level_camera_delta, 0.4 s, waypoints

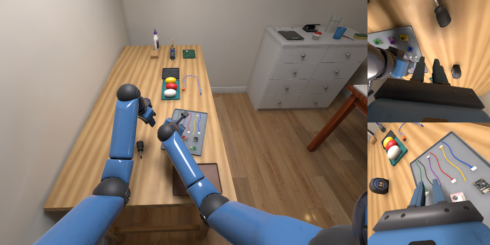R -30 656 624, 16 61 78, 85 32 -42, 22. L -154 574 562, 15 93 32, -85 -4 52, 22. Camera 707, 0 72 70, 100 0 0

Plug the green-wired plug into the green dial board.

R474511503502472460500 L482484490503552521500
